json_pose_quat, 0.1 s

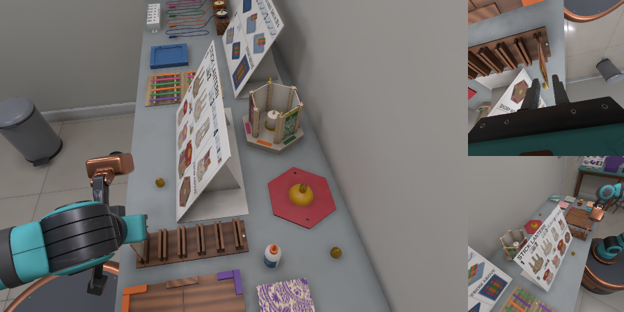R 210 306 125, -23 38 -90, -86 -51 0, 25. Base. Camera 523 168 700, -25 56 -79, 92 39 -2
{"arm": {"position": [0.210, 0.306, 0.125], "rotation": [0.111, -0.847, 0.481, 0.198], "gripper": 0.025}, "base": [0.000, 0.000, 0.000]}

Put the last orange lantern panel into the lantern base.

{"arm": {"position": [0.210, 0.306, 0.114]}}
